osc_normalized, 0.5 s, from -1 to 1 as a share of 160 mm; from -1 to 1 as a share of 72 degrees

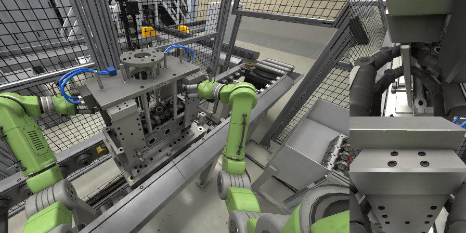R 676 -183 468, 85 47 -25, 49 -87 3, 65, tips 18 -44 146, 18 37 144, -18 37 144, -18 -39 144. L 657 204 442, 47 -81 -35, -87 -49 -3, 4, tips 17 9 146, 18 -11 146, -18 -9 146, -18 11 146. Base. Head -11 42. Camera 136 -15 795, 72 -14 -68, -18 -98 0

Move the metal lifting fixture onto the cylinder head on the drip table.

[-0.032, 0.020, 0.252, 0.005, -0.014, -0.001, 0.22, 0.000, 0.000, 0.000, 0.000, 0.000, 0.000, 0.000, 0.000, 0.000, 0.000, 0.000, 0.000, -0.020, -0.008, 0.263, 0.004, -0.014, -0.002, 1.00, 0.000, 0.000, 0.000, 0.000, 0.000, 0.000, 0.000, 0.000, 0.000, 0.000, 0.000, 0.000, 0.000, 0.000, 0.000, 0.000, 0.000]
